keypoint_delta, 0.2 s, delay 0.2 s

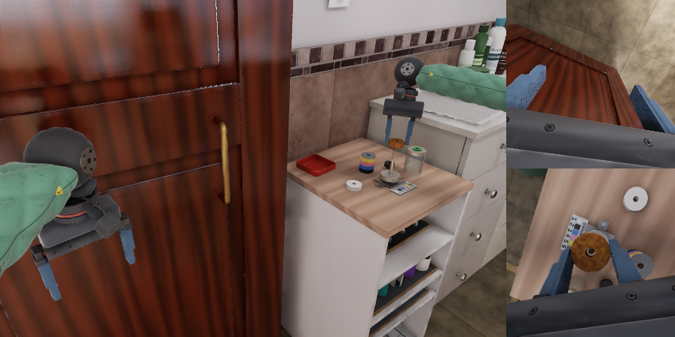R 441 447 1020, -14 93 -35, -93 0 36, 47. L -266 425 440, 0 100 0, -76 0 -65, 110. Base. Camera 596, -1 47 88, 100 1 0

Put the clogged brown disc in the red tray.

R474469511484498501506499501 L500500500500500500500500500 B500500500
